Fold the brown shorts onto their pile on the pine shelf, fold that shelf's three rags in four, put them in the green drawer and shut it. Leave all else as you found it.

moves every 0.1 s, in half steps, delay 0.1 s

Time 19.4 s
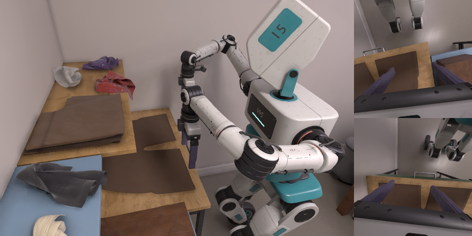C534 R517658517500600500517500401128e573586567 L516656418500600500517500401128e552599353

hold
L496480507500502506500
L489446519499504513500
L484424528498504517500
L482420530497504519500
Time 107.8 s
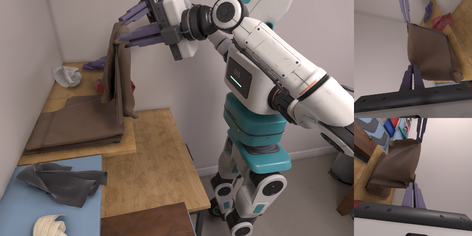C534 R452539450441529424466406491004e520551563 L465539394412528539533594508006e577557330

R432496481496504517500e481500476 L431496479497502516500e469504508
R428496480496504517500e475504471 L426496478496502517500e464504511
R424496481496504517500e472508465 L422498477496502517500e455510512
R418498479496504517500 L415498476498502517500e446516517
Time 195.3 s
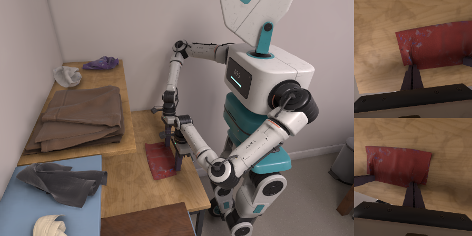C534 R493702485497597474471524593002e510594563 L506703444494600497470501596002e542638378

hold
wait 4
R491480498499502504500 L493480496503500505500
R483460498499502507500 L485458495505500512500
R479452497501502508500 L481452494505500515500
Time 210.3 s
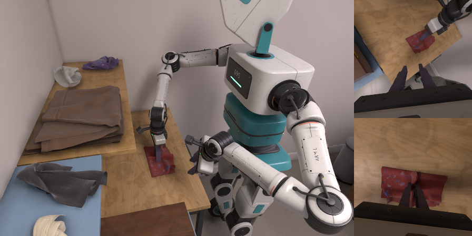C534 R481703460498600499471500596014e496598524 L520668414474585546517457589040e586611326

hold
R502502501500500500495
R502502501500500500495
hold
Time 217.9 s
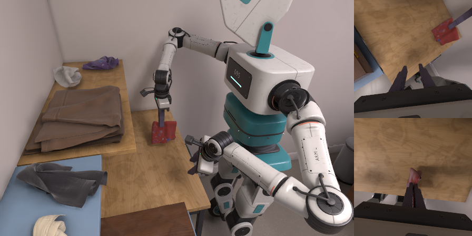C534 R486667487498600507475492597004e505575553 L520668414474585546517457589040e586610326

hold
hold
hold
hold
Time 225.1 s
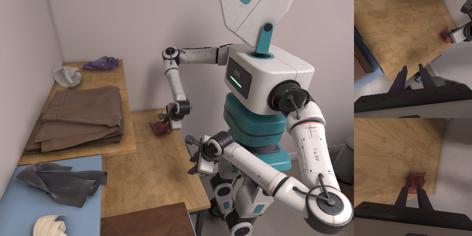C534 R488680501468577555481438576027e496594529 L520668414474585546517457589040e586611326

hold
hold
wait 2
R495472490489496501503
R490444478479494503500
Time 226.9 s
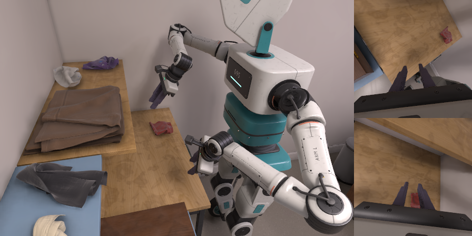C534 R472633482447584512477472593033e505569550 L519668414474585546517457589040e586610326

R464422495488496511500
R463420500490496512506e522474524
R463422503490498512500
R461424506488498514500
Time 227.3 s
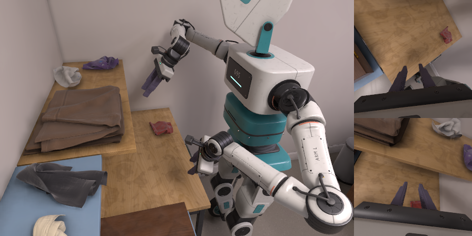C534 R465616482440580502476479595039e509564556 L520668414474585546517457589040e586610326

R456432504487498512500
R452442506490498512500
R445450502487496515500
R435456499486498517500
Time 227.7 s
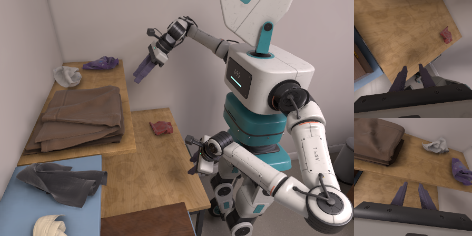C534 R455601483433574494476486596039e512564561 L520668414474585546517457589040e586610326

R426464497486498519500
R420472494486498519500e502512510
R419482496486498517500e499510502
R419490496490500512500
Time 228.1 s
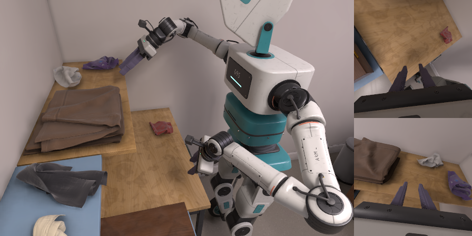C534 R438594482424563485476493597039e512566562 L519668414474585546517457589040e586610326

R422500496492500506500
R423506494493498505500
R422512496493500505500
R426514494495500503500
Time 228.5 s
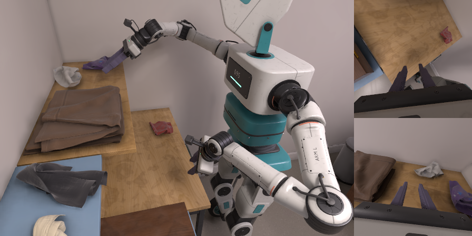C534 R420594481421559481476498597039e508570558 L520668414474585546517457589040e586610326

R454510495
hold
R501500498499500502500
hold
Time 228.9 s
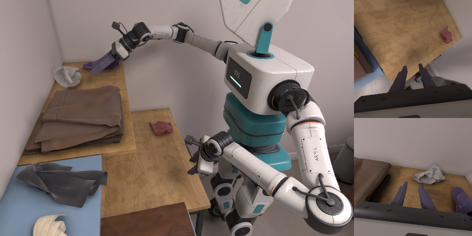C534 R412596481421558480476500597039e507571555 L520668414474585546517457589040e586610326

R497502500500498500500
R487506497501490496500
R474508493504482493497
R468508491505476491500
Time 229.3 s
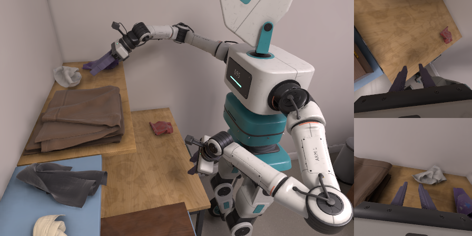C534 R410596480423559477471500596039e506572554 L520668414474585546517457589040e586610326

R467508492505476491500
R467508495505476491500
R468508494505476491500
R468508494504476493500
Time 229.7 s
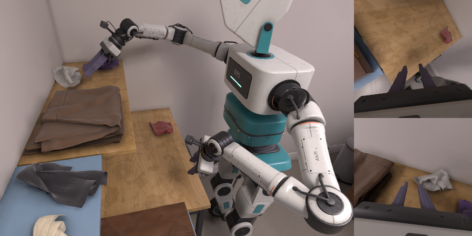C534 R403598479433566466454499589036e503573548 L520668414474585546517457589040e586610326

R468510494504478493496
R469508497505478491500
R473506495507478492500
R484506497503486497500
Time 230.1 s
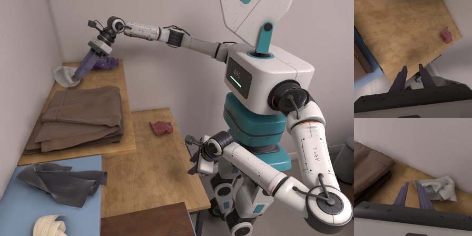C534 R396600477445571457439500579032e498573535 L519668414474585546517457589040e586610326

hold
hold
R497498503
hold
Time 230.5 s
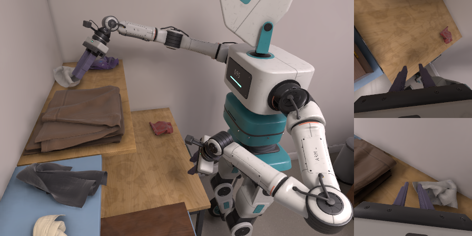C534 R395601477447572455436500576032e498573533 L520668414474585546517457589040e586610326

hold
R497504497499498502500
R492510493497496503497
R489516491495494506500
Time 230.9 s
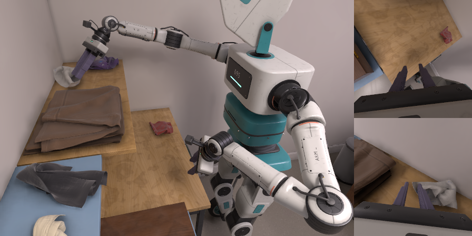C534 R395601477447571454435500576032e498573533 L520668414474585546517457589040e586610326

R488518490493492508500
R488518490493492508500
R488518490493492508500
R489516491495492506500
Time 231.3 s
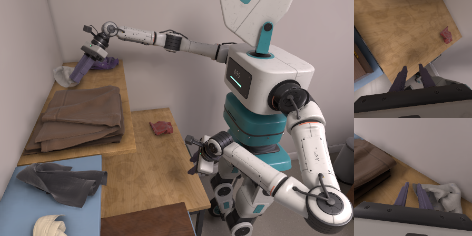C534 R392605474446566448431500572029e497579533 L520668414474585546517457589040e586610326

R491512492496494505500
R495508496
hold
hold
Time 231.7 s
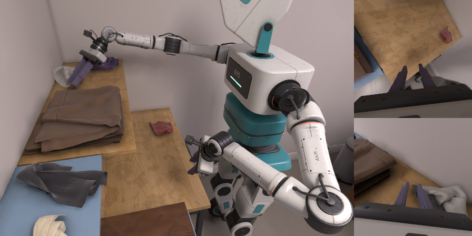C534 R390607473446563444428500569029e497580532 L520668414474585546517457589040e586610326

R500500500500500500490
hold
hold
hold
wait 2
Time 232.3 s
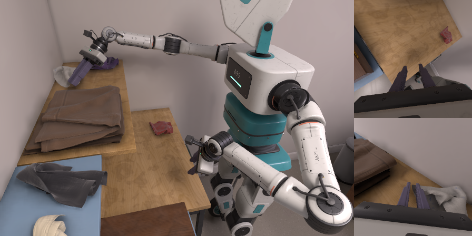C534 R390607473446563444428500569019e497580532 L520668414474585546517457589040e586610326

R500500500500500500491
hold
R500500500500500500495
R500500500500500500495
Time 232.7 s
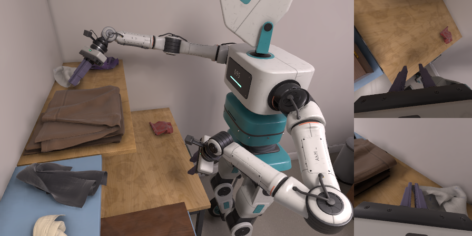C534 R390607473446563444428500569002e497580532 L519668414474585546517457589040e586610326

hold
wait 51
R512472508498506499500 L496498505500504506500
R525446514497512497500 L491496508502508510500
R535440517497516497500 L491496511504512511500
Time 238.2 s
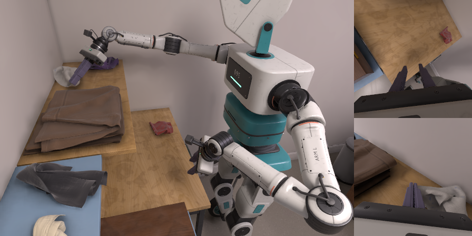C534 R392603474445563446430501572002e498578537 L519668415473584547520457588040e586611326

R538450514497516495500 L488496511504512514500
R538456512495518493500 L488496511504510514500
R542458510495520493500 L489496509505510512500
R548460512497522495500e523466538 L489496509504512511500
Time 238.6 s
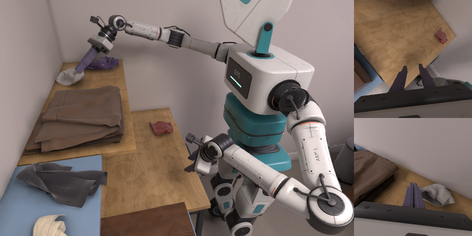C534 R400592477440564452441505580002e502573547 L516667417469580552532457585040e588611326

R550462512495524493500 L488496511504512511500
R550466512497522492500 L490496512505510512500
R550470512497522492500 L491498511504510514500
R552476513495522493500 L489496509502512513500
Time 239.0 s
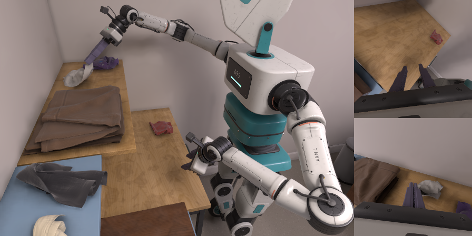C534 R411584480435565461456510589002e507566554 L514666419467575557543458580040e588611326

R553482512495522493500 L488496511504512511500
R552490513495522493500 L490496512505510512500
R550496512497524492500 L491496511505510512500
R552500511497524492500 L491496511504510511500
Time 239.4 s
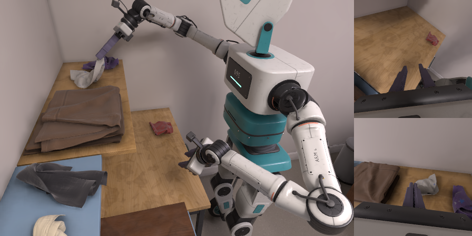C534 R423581483432567470473515595002e511563559 L512666422465570562553460575040e588612327

R553502506495522493500 L489496509502512513500
R554504505497522495500 L489496509505512512500
R554504502498522493500 L491496511505510512500
R554504499497522492500e507478495 L491496511504510511500
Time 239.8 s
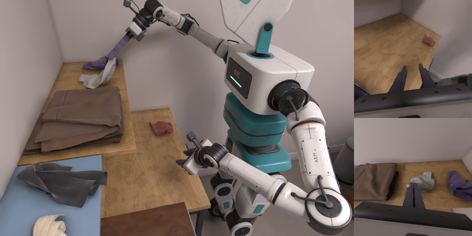C534 R435581484431569480490518598002e513560560 L509665424465565567563463568040e588613327

R554504499497522492500 L491496511504512511500
R554504499495524493500 L490496512504512514500
R552506498495524493500 L489496509504510514500e493500502
R549506495497522492500 L491494511505510512500
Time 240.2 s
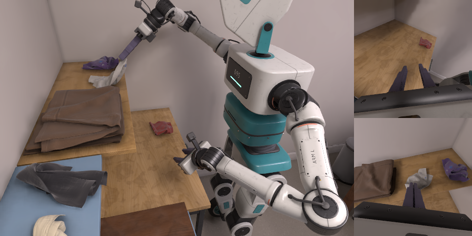C534 R447582484432572490509522597002e514556558 L507664426465560572572468562040e586615328

R546506495497522492500 L489496509504510511500
R544508496495522493500 L491496511504512511500
R542512494497522495500 L491496511505512512500
R542518494498524493500 L491496511505510512500
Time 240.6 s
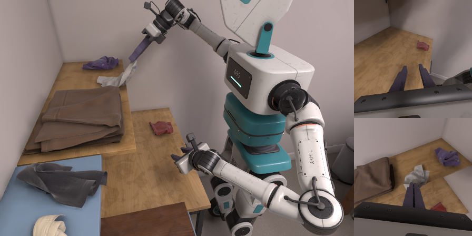C534 R457584483434575499526524594002e513553554 L505663429466554577580473554040e585617329

R541524493497524492500 L491496511502510513500
R539530494495522493500 L494496510502512513500
R538534493495522493500e496488478 L492496509504512511500
R536538492495522493500e500480476 L491496511505510512500
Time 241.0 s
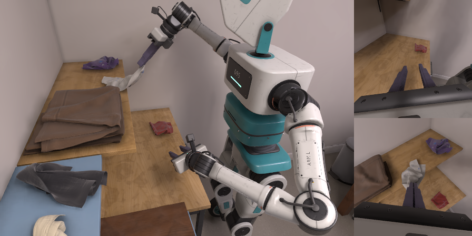C534 R466589482439579508543525587002e512550549 L503662431468549581586480546040e583620330

R533540489495522493500e501478474 L491496511505510512500
R530542489497522492500e497484470 L492496509504510511500
R528542490497524492500e497486470 L492496509504512511500
R525544490495524493500e499484470 L491496511504512511500
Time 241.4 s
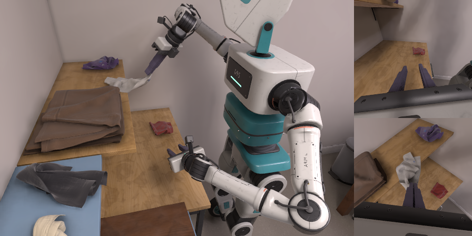C534 R473598479445582516559524577002e512546543 L501661433471543585591486538040e582624333

R523546488497522495500e495492469 L491496511504510514500
R522550490497522495500e487504470 L494496510504510514500
R520554489495522493500e482512471 L494496510504510511500
R518558489495522493500 L489496509504510511500
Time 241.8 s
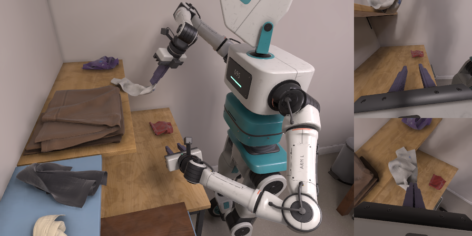C534 R478609477452584523572524565002e509546536 L500660435474538589595494530040e580628336

R515556489495520493500 L492496509504510511500
R508534494498512496500 L496498505502506507500
R503510497 L499500502500502503500
hold
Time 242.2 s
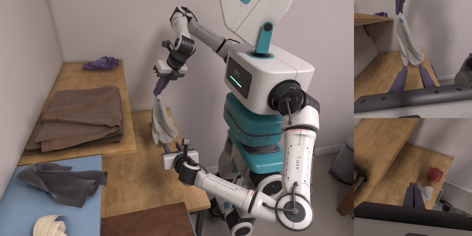C534 R481618475458587527580522555002e507549532 L498660437477534591597500525040e578630338

R500500500498500499500
hold
hold
hold
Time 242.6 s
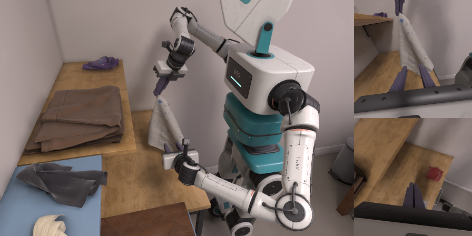C534 R481618475458587526581522555002e507549532 L498659437477534591597500524040e578630338

hold
hold
hold
hold
